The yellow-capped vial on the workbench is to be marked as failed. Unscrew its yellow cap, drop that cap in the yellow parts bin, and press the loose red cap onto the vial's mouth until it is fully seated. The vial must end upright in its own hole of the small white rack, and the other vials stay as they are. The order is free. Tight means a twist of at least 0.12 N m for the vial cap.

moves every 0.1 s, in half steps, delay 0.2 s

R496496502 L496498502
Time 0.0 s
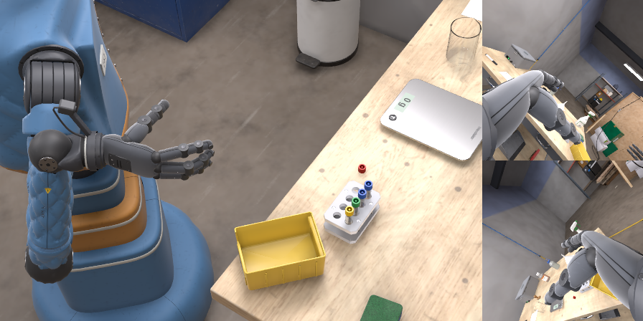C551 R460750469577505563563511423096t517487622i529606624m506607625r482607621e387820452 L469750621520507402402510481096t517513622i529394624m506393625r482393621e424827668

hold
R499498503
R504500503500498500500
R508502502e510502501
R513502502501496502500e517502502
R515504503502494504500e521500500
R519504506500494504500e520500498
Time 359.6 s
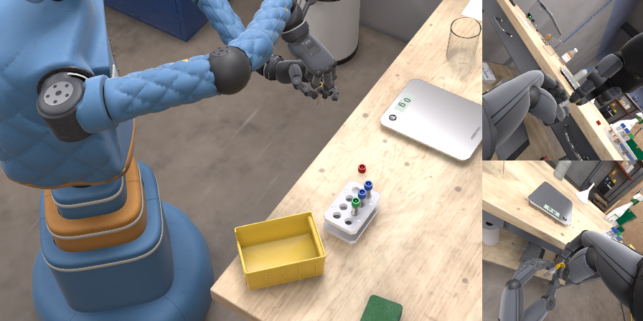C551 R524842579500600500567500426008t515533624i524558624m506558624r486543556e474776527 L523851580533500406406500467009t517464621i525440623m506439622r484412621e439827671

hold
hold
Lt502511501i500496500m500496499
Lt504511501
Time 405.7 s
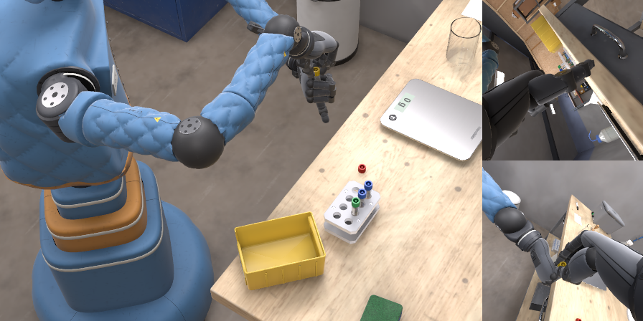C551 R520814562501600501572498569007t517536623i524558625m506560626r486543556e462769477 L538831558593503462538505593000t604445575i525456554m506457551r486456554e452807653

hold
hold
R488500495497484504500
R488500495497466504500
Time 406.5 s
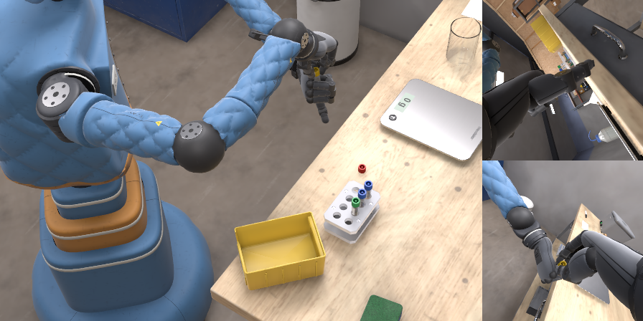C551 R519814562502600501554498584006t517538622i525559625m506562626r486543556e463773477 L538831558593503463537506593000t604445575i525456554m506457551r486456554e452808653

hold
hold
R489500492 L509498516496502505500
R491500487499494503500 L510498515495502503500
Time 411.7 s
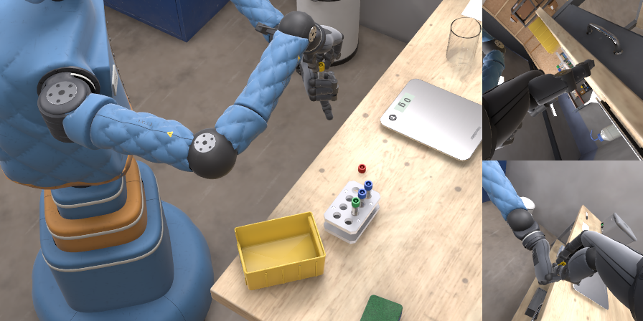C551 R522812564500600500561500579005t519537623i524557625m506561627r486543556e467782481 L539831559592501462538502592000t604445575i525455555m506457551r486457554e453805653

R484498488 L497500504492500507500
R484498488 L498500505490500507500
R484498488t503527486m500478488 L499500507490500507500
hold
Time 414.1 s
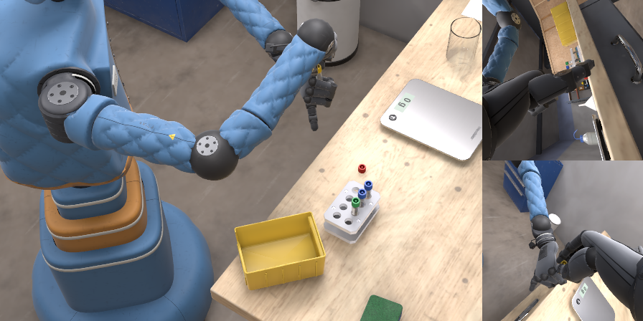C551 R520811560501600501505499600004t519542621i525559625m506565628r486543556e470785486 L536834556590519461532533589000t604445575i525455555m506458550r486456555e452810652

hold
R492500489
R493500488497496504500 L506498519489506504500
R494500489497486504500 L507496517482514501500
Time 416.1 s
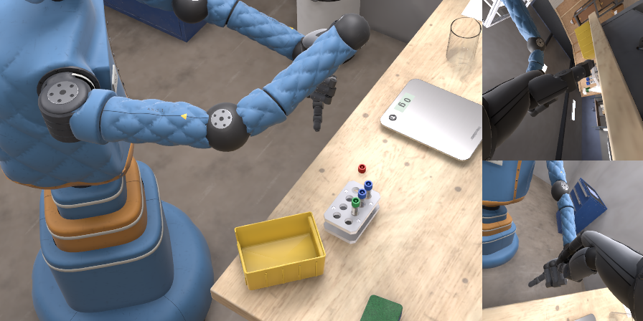C551 R521812558499600500457500590000t516544622i524554625m506552625r487540564e474784499 L536831553574496433562545565000t604445575i525455555m506457551r486457554e449815624

R496464502t500489501i501511501m500511501 L493494504
R497456504500512500500t501482500i502516500m500519500 L496496505504496498500
R496464505500526500500t500482499i502517499 L494496506509494495500
R499478510499550498500t500488499i501511499m500511499 L495494512516488491500
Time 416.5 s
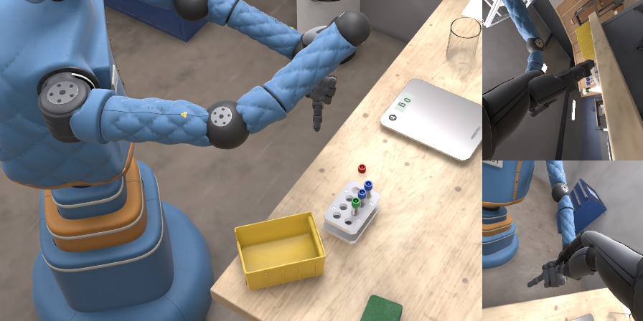C551 R521807558499600500458500591008t517535624i525559625m506559625r487540566e474781499 L536831553574496433561545565000t604445575i525455555m506457551r486457554e450814627

R501490515499574498500 L498496513523480488500e508490582
R501496515500586500500 L499494514526478486500e501496570
R501498515502588499500 L501494515527478487500
R501498515502588499500e481482460 L503494514527478487500
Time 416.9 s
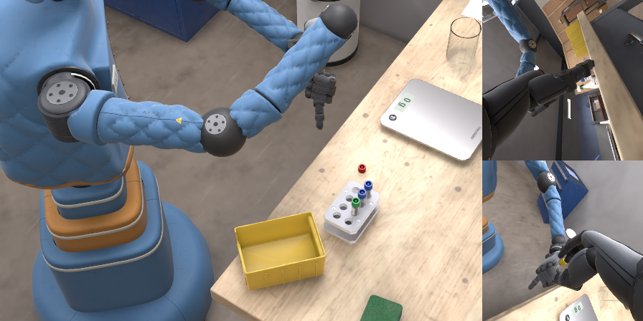C551 R521804560500600499500501600037t517520623i526573624m506573624r487540566e470781488 L537831556581498442556531577000t604445575i525455555m506457551r486457554e452811645

R502498517502586499500 L503496514526478486500
R501496515502578499500 L502496512525480487500
R500498513500560500500 L501498511519486492500
R499498510500540500500 L499498507511490496500
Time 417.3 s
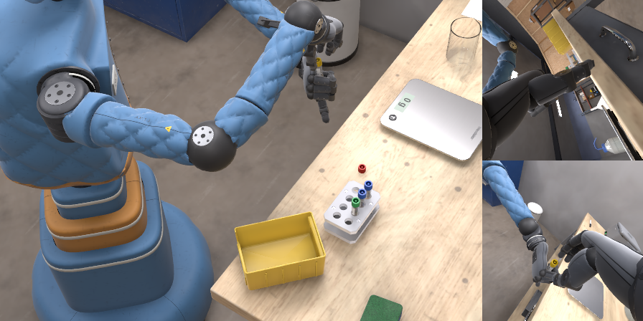C551 R522804563500600500561500579037t517520623i526573624m506574624r487540566e467777482 L538830559590500456544508590000t604445575i525455555m506457551r486457554e451810653

R498498505500518500500
R496496502
R496496500500500500500
hold
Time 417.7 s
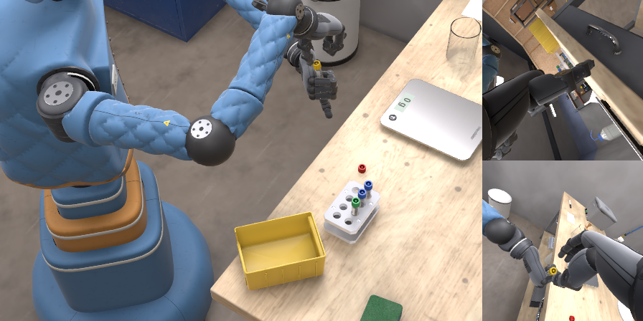C551 R523804565500600500579500562037t517520623i526573624m506574624r487540566e467775483 L539831560592500462538500592000t604445575i525455555m506457551r486457554e451811654

R496500502t500504500i500497500m500496500
R494512501t500505500i500496500m500495500
R492522502t500505500i500496500m500495500
R489522501t500504500i500498500m500498500
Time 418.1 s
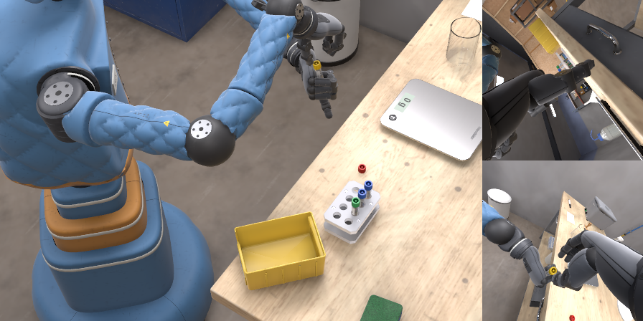C551 R523804565500600500578500562034t517522623i526572624m506572624r487540566e467776483 L539831560592500462538500592000t604445575i525455555m506457551r486457554e451811654

R489520501t500499500i500500501
R492516502t500502500i500499500m500498500
R495510503t501509498i500495499m500495499r500501498
R496506502t500501500i500499499m500500501r500500501
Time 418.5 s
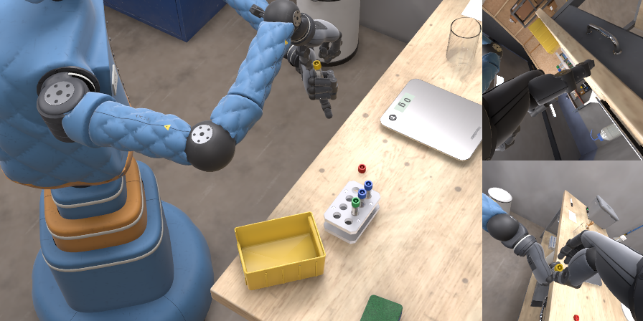C551 R521809565500600500578500562028t517525623i526570625m506568624r487540566e467778482 L539831560592500462538500592000t604445575i525455555m506457551r486457554e451811654

R496502502m500502500r500500501e501498502
Re501498502
R496496502t500498501m500501500
hold
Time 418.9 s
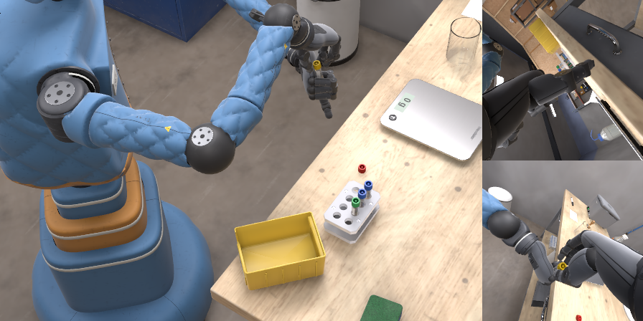C551 R521811565500600500578500562023t517528623i525568624m506567625r487540566e467778481 L539831560592500462538500592000t604445575i525455555m506457551r486457554e451811654

Rt500499500
Rt500504500i500498501m500496500
Rt500506500i500497501m500495500
Ri500496500m500495500
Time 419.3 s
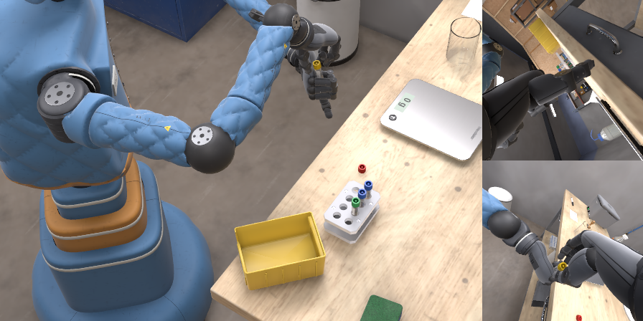C551 R521811565500600500578500562026t517526624i525568624m506568625r487540567e467778481 L539831560592500462538500592000t604445575i525455555m506457551r486457554e451811654

Rt500505500i499494500m500495500
Rt500505500i499494500m500495500
Rt500503500i499495500m500497500
Rt500500499i499494499m500500499
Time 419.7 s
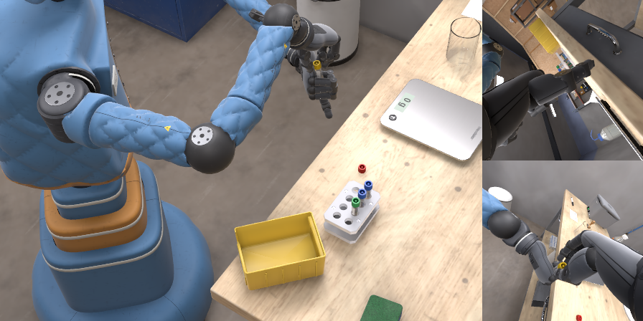C551 R521811565500600500578500562014t517532624i525563625m506562625r487540567e467778481 L539831560592500462538500592000t604445575i525455555m506457551r486457554e451811654

Ri499494500
Rt500504499i500499500m500498499
Rt502516496i500495498m500492498r500500498
R498498501500502500500t502521494i499493497m500490497r500500497
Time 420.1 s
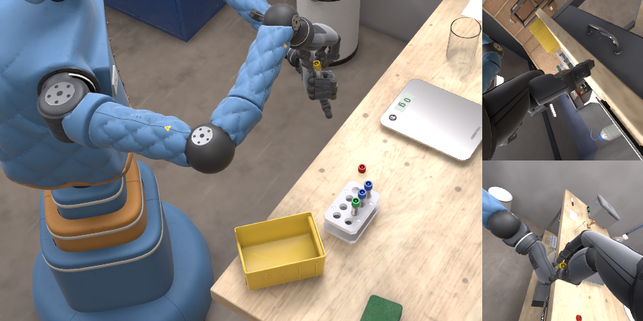C551 R521811565500600500578500562012t517531624i524558625m506562625r487540567e467778481 L539831560592500462538500592000t604445575i525455555m506457551r486457554e451811654

Rt502518494i499492497m500491496r500500497
R496498502500500500500t502520493i499491496m500489495r500500497
Rt502522491i499489495m500488494r500500497
Rt502523491m500488494r500500497
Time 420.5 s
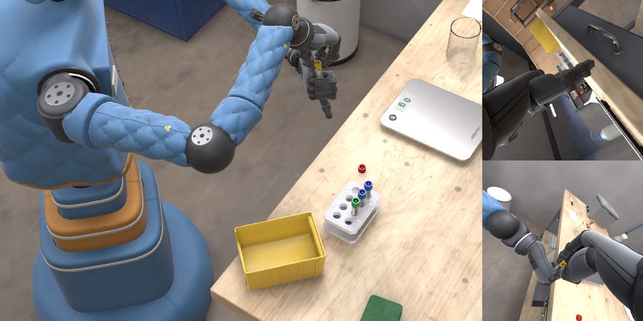C551 R521811565500600500579500561008t517535623i524557625m506561625r487540564e467778481 L539831560592500462538500592000t604445575i525455555m506457551r486457554e451811654

Rm500487494r500500497
Rt503524490
Rt503525490i499489496r500501497 Lt499506505i500501505
Rm500486494 Lt499515507
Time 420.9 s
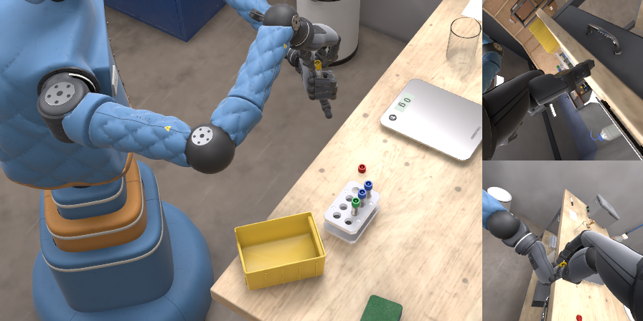C551 R521811565500600500579500561007t517535623i524556624m506560624r487540560e467778481 L539831560592500462538500592000t604445575i525455555m506457551r486457554e451811654

Rt503525489 Lt499517507i500501505
Rt503526489i499488495m500486493r500501499 Lt499518507i500501506
Rm500485493 Lt498520506
Rt503527488r500501499 Lt496517507i500501504
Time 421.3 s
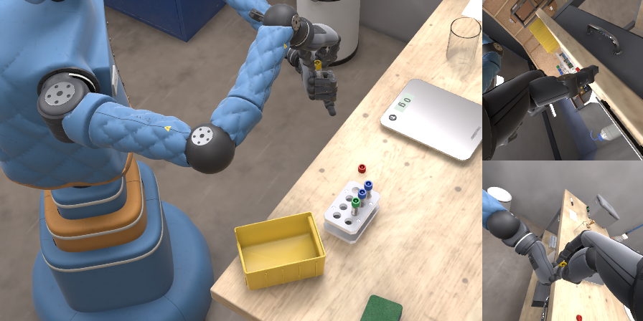C551 R521811565500600500579500561007t517536623i524557624m506560625r487541557e467778481 L539831560592500462538500592000t603458582i525456560m506457551r486457554e451811654

Ri499487495 Lt494512508i500502503
Ri499487494m500484492 Lt492507509i500502502
Rt504528487 Lt491505509i500503502
Rt504529487i499486494m500483492 Lt490504509i500502502
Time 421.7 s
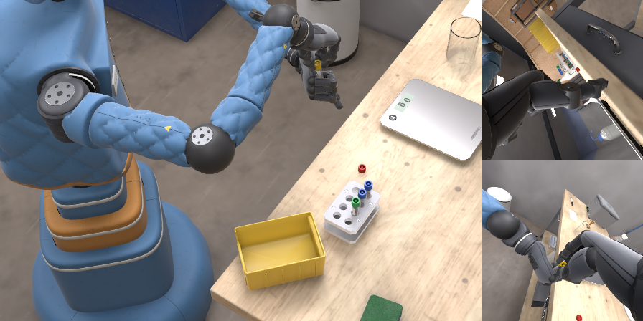C551 R521811565500600500579500561006t517536623i524557624m506561625r486542556e467778481 L539831560592500462538500592005t598479591i525458565m506457551r486457554e451811654

Lt490503508i500502502
Lt489503508i500502503
Lt489502507i500502503
Lt488501507i500502503
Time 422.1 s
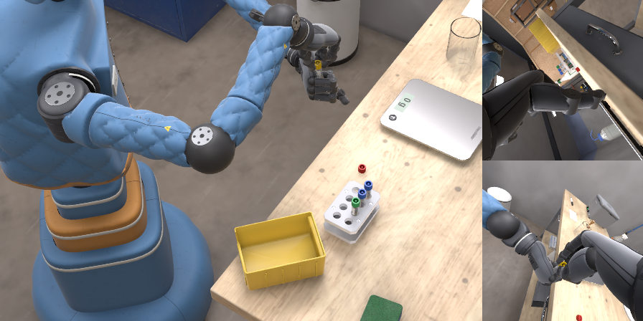C551 R521811565500600500579500561006t517536623i524556624m506560624r486543556e467778481 L539831560592500462538500592009t586485603i524461568m506457551r486457554e451811654

R503498501 Lt488501506i500502503
R507500501 Lt488501506i500502503
R505504502 Lt488501505i500502503
R500506500 Lt487501505i500502503
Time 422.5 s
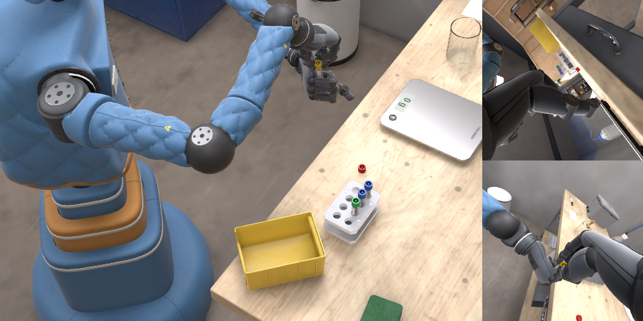C551 R521811565500600500579500561006t517536623i524556624m506560624r486543556e467778481 L539831560592500462538500592010t571487612i524464572m506457551r486457554e451811654

R497510499 Lt487502504
R498512501 Lt487502504
Lt487501503
Rm500482491 Lt487501503
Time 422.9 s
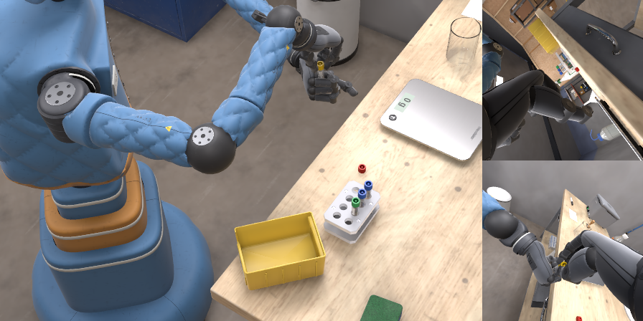C551 R522812565500600500579500562006t517536623i524556624m506560625r486543556e467779482 L539831560592500462538500592011t554489619i524466576m506457551r486457554e451811654

Lt487501502
Lt487500501
Lt486500501
R497506499 Lt486499500
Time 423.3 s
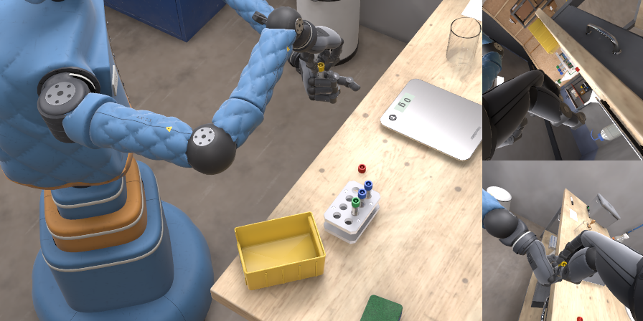C551 R522813565500600500579500562006t517536623i524556624m506560625r486543556e467779482 L539831560592500462538500592012t537490622i524466576m506457551r486457554e451812654

R496508500 Lt488498500
Lt493497500
R497502499 Lt497497500
hold
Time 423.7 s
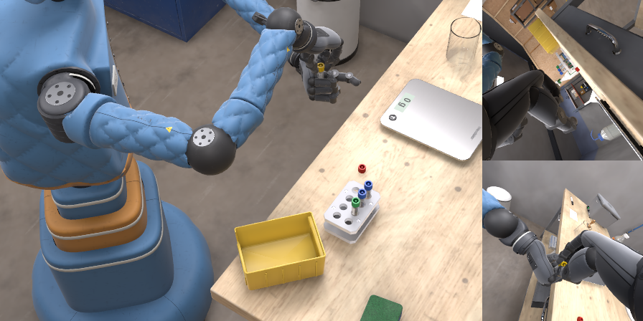C551 R522814565500600500579500562006t517536623i524556624m506560625r486543556e467780481 L539831560592500462538500592011t520489623i524466576m506457551r486457554e451812654

R498498501
hold
hold
Ri499487495m500482490 Li500499497
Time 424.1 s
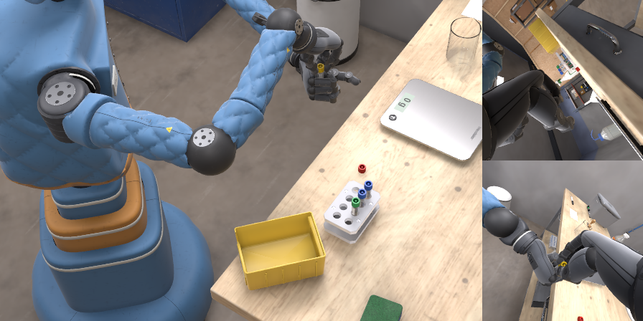C551 R522814565500600500579500562006t517536623i524556624m506560625r486543556e467780482 L539831560592500462538500592008t517486623i524466576m506457551r486457554e451811654

Lt500501500i500499496
Li500499496
Li500498497
Li500498497
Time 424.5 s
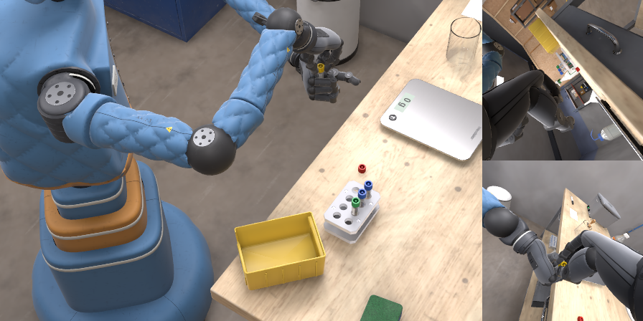C551 R522814565500600500579500562006t517536623i524557624m506560625r486543556e467780482 L539831560592500462538500592009t517486623i524465573m506457551r486457554e451811654

Li500498497
Li500498497
Li500498497
Li500498498
Li500498498
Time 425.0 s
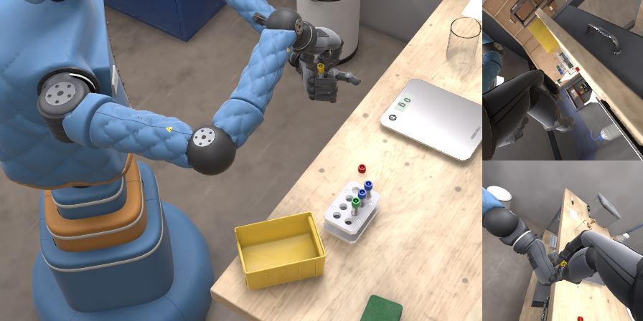C551 R522814565500600500579500562006t517536623i524556624m506560625r486543556e467780482 L539831560592500462538500592011t517487623i524462567m506457551r486457554e451811654

Li500497498
Li500498498
Lt500503500
Rt503528487m500481489 Lt500486500
Lt500476499
Lt501474497
Lt503474495
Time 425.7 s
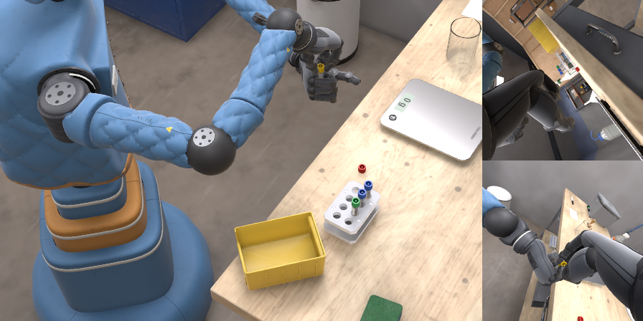C551 R522814565500600500579500562006t517536623i524556624m506560625r486543556e467780482 L539831560592500462538500592011t517485623i525458564m506457551r486457554e451811654

Lt504476493
Lt503483494
hold
Lt501494497
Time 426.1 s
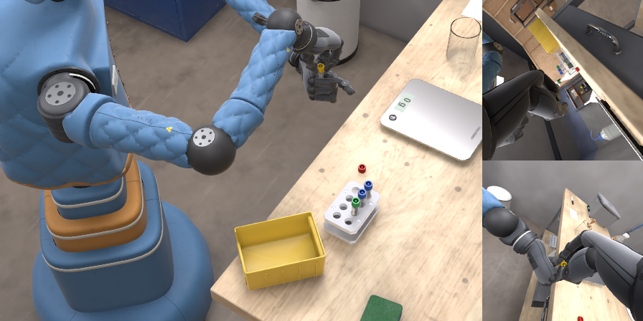C551 R522814565500600500579500561006t516536623i524556624m506560624r486543556e467780482 L539831560592500462538500592000t520449618i525458564m506457551r486457554e451811654

hold
Lt501495497
Lt501495497
Lt501495497
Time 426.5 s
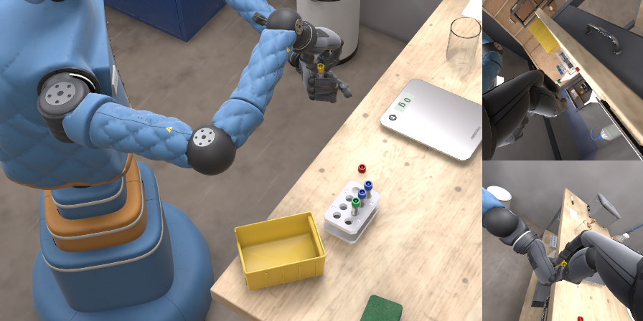C551 R522814565500600500579500561006t516536623i524556624m506560624r486543556e467780482 L539831560592500462538500592000t521446615i525458564m506457551r486457554e451811654

Lt502489494
Lt505478485
Lt505478485
Lt505481485
Lt505482486
Rt504527488 Lt504483486
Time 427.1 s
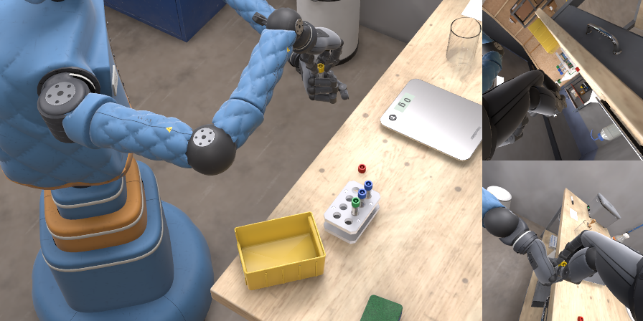C551 R522814565500600500579500561006t516536623i524556624m506560624r486543556e467780482 L539831560592500462538500592000t522440612i525456564m506457551r486457554e451811654

Lt504483486
hold
Lt504483486
hold
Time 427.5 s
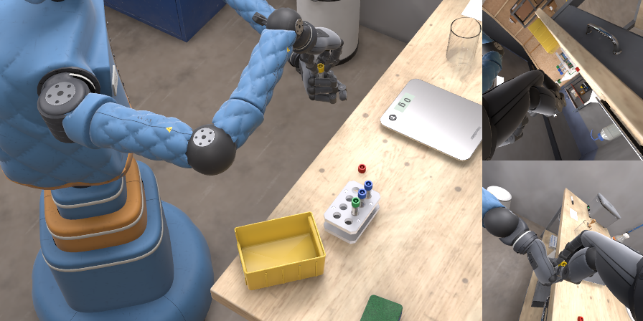C551 R522814565500600500579500561006t517536623i524556624m506560624r486543556e467780482 L539831560592500462538500592000t523437609i525455563m506457551r486457554e451811654

hold
hold
hold
hold
hold
hold
hold
Rt503527488m500480488
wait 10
Lm500499499
hold
hold
hold
hold
Lr500499500
hold
hold
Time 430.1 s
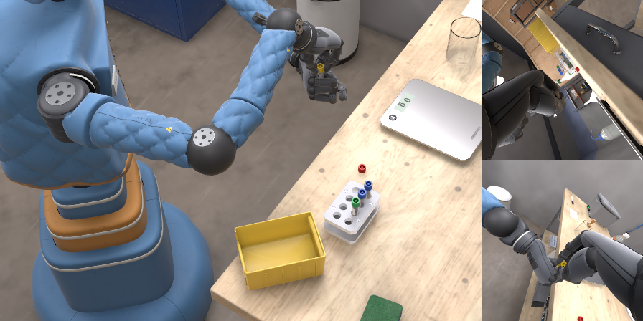C551 R522814565500600500579500562006t517536623i524556624m506560624r486543556e467780482 L539831560592500462538500592000t523437608i525455563m506457551r486457554e451811654

hold
Lt504487490i499505504
Lt501498501i498510525m500505509r500503503
Lt497529516i499489553m500501543r501507523
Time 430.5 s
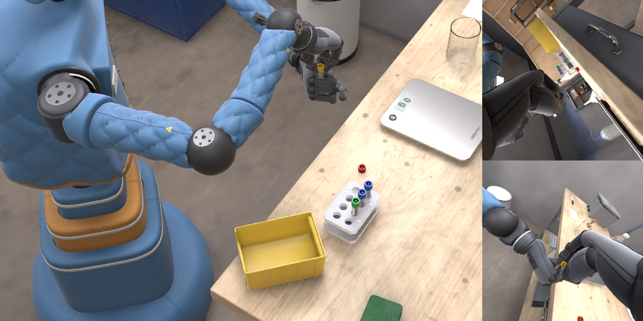C551 R522814565500600500579500561006t517536623i524556624m506560624r486543556e467780482 L539831560592500462538500592000t523437608i525455563m506457551r486457554e451811654

Lt493558514i503451561m500463570r500487556
Lt495554507i504440547m500438560r496444562
Lt499539499i504452510r495437540
Lt500523495i502480497m500467503r496456510
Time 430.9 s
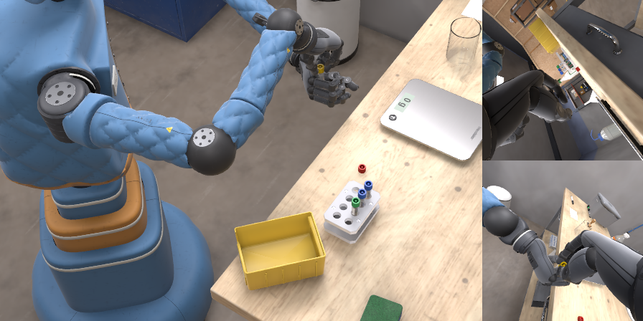C551 R522814565500600500579500561006t517536623i524556624m506560624r486543556e467780482 L539830560592500462538500592028t517481626i526430624m506444613r487458599e451811654

Li501490497m500484499
Lt500506498i501493498r499489498
hold
hold
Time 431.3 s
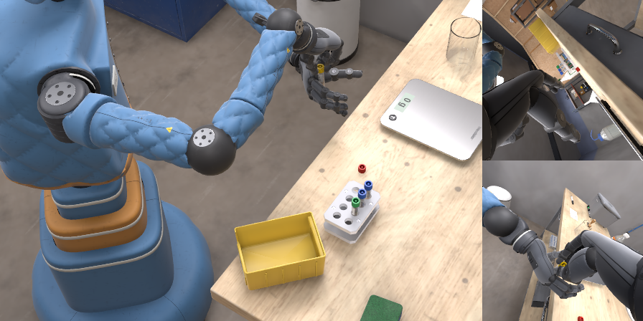C551 R522814565500600500579500561006t517536623i524556624m506560624r486543556e467780482 L539831560592500462538500592096t517512622i529396624m506394625r483399622e451811654

hold
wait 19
L490496503t500495502i500501501m500501500r500501500
L482498505t500486502i499506501m500506500r501506500
L473498508t500482502i499511501m500511500r501511500
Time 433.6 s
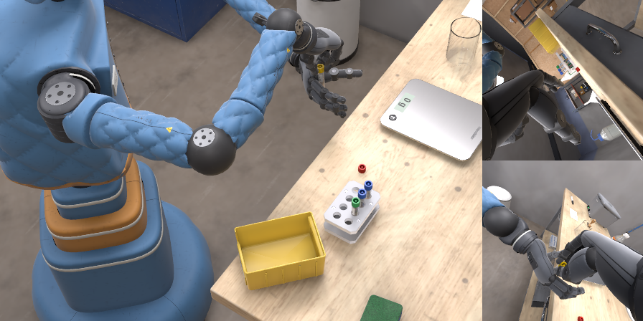C551 R522814565500600500579500561006t517536623i524556624m506560624r486543556e467780482 L539831560592500462538500592096t517513622i529394624m506393625r482393621e451811655

L467498511t500487500i499513500m500511499r501511500
L463500511t500490500i499512500m500511500r501511500
L461500512t500489500i499511500m500512500r501511500
L460500510t500486500i499512500m500512500r501511500
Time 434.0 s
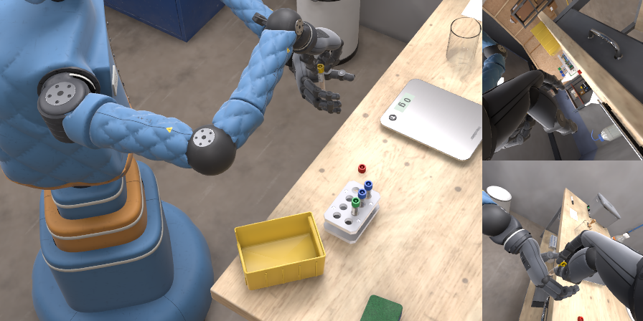C551 R522814565500600500579500562006t517536623i524556624m506560624r486543556e467780482 L534831561592501462538500592074t517496624i528407625m506404625r483404621e449814659

Rt503527489m500480488 L462500509t500488500i499512500m500512500r501511500
L466500509t500492500i499511500m500512500r501511500
L473498508t500498500i500505500m500510500r501510499
L481498506t500498500i500504500m500505500r500506499
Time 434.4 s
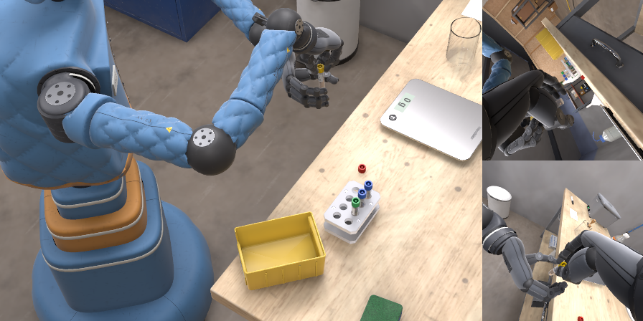C551 R522814565500600500579500561006t517536623i524556624m506560624r486543556e467780482 L526831564592501462538500592045t517482624i526422625m506419625r484418621e445820665

L486498503m500500499r500503500
L490498503t500492498i499506499m500501499
Lt500499500i500501500m500501500r500501500
Li500499500
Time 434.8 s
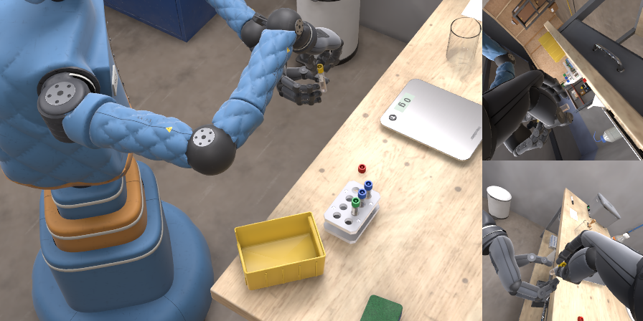C551 R522814565500600500579500561006t516535624i524555624m506559623r486543556e467780482 L522832565592500462538500592034t517478624i526429625m506427624r485428621e443823668

hold
hold
Lt500501500
hold
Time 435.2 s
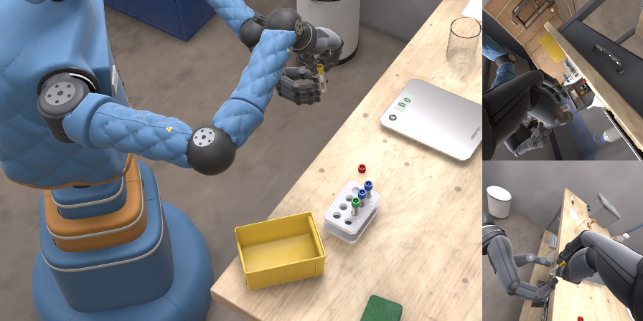C551 R522814565500600500579500562006t516535624i524555624m506559623r486543556e467780482 L522832565592500462538500592032t517477624i526429625m506428624r485429621e442823668

L497496499
hold
hold
L498498501
hold
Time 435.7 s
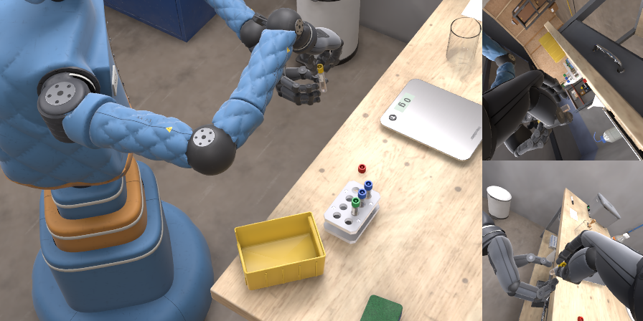C551 R522814565500600500579500562006t516535624i524555624m506559623r486543556e467780482 L522832565592500462538500592032t517478624i526429625m506428624r485429621e443823668

Lt500496500i500502500m500502500r500502500
L501494502i500504500m500505500r500505500
L504492500t500499500i500501500m500502500
L506492499t500493499i500503500m500501500
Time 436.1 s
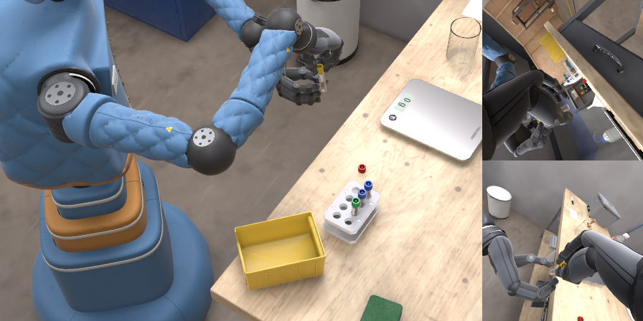C551 R522814565500600500579500562006t516535624i524555624m506559623r486543556e467780482 L522832565592500462538500592029t517476624i526430625m506430624r485430621e443823668

Rt503529487i499489495 L505494502t500499500i500502500m500502500
L503494501t500495499i500503500m500502500
Lt500502500i500501500
hold
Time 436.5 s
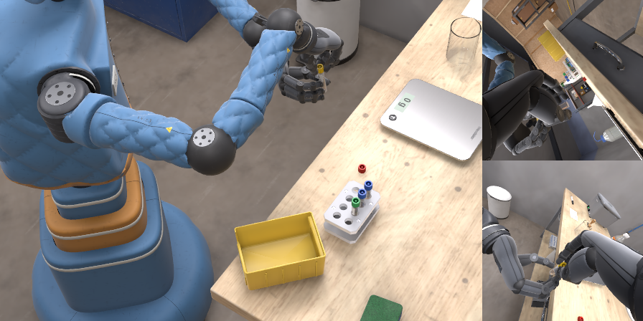C551 R522814565500600500579500561006t516535624i524555624m506559623r486543556e467780482 L524831565592500462538500592021t517471623i525434625m506433624r486433621e444821667

Li500499500
Lt500498500i500502500m500502500r500502500
Lt500496500i500505500m500505500r500504500
Lt500496500r500505500
